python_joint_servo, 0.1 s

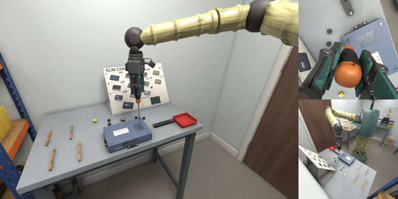R joints 114 53 61 98 103 80 -162, 767 -337 217, -1 -1 -100, -39 92 -1, 31. Torso joints 665. Base. Camera 329 110 472, 57 -70 -44, -77 -63 1
arm.servo_j([1.985, 0.918, 1.067, 1.715, 1.795, 1.392, -2.826])
arm.gripper.move(0.031)
torso.move(0.665)
base.move(0.000, 0.000, 0.000)

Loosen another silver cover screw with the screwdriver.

arm.servo_j([1.991, 0.924, 1.062, 1.722, 1.793, 1.380, -2.739])
arm.gripper.move(0.022)
